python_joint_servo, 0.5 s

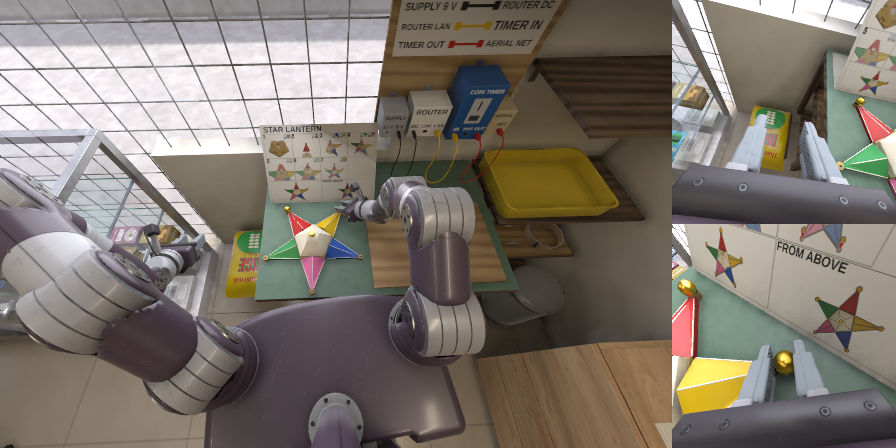R joints 6 59 61 41 121 37 21, 572 -125 33, 61 46 -65, 61 -79 1, 25. L joints 43 37 27 124 -44 -57 173, 417 345 200, 78 -7 -62, -9 -100 0, 40. Torso joints 806. Base. Camera 7 -9 886, 50 -8 -86, -16 -99 0
right.servo_j([0.104, 1.032, 1.065, 0.709, 2.112, 0.654, 0.366])
right.gripper.move(0.025)
left.servo_j([0.753, 0.652, 0.473, 2.158, -0.773, -0.998, 3.019])
left.gripper.move(0.040)
torso.move(0.806)
base.move(0.000, 0.000, 0.000)

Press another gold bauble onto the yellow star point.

right.servo_j([0.104, 1.037, 1.056, 0.710, 2.102, 0.648, 0.377])
right.gripper.move(0.018)
left.servo_j([0.750, 0.651, 0.471, 2.158, -0.772, -0.995, 3.022])
